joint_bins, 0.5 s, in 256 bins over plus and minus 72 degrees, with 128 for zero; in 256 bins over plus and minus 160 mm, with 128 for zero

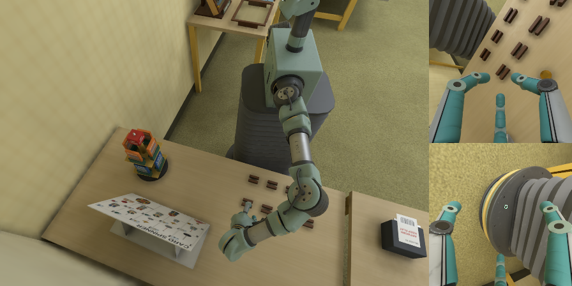R joints -20 35 -55 43 -56 33 36, -79 -313 407, -12 48 -87, 42 82 39, 142, tips 0 -82 147, 71 41 147, -71 41 147. L joints 62 97 -99 78 -85 111 71, 161 551 871, -28 -65 -71, -79 58 -21, 43, tips 0 30 146, 26 -15 147, -26 -15 147. Torso joints 366. Base. Camera 270 813 1820, 5 -53 -85, -100 -7 -1

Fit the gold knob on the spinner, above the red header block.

128 128 128 128 128 128 128 255 128 128 128 128 128 128 128 128 128 119 122 126 105 126 138 179 79 128 128 128 128 128 128 128 128 128 128 128 128 128
